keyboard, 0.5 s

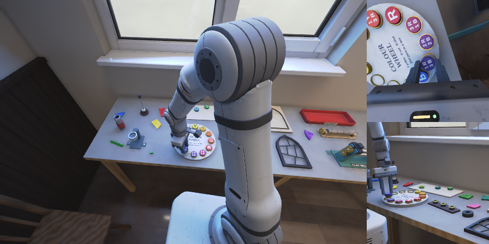R 7 629 370, 17 98 -7, -38 0 -92, 31. Camera 1442, 0 76 65, 100 0 0

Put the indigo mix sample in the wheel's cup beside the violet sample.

> f3 s1 x4
